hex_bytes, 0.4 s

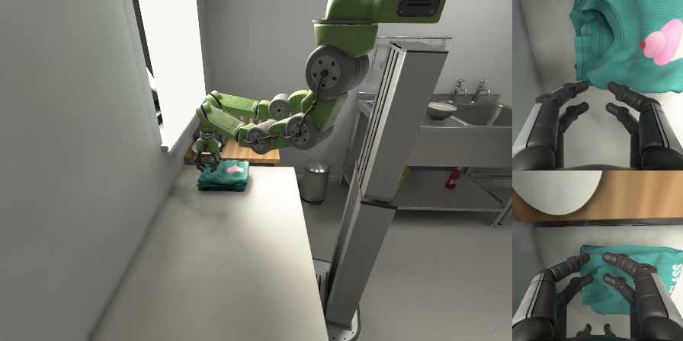R -206 585 1132, -8 100 0, 100 8 -2, 16, tips 18 -18 145, 18 14 145, -18 15 144, -18 -15 144. L -214 584 955, -8 100 0, 100 8 -2, 26, tips 19 21 147, 18 -21 147, -18 -21 146, -18 21 146. Base. Camera 711, 0 53 85, 100 -1 0

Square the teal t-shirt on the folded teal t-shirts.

8017618DE7BD804801CAC8007DD80A8008448148008458188007BC81481774E8D97C77F7800CA68007FF7F2800800800800800800800800800800800800
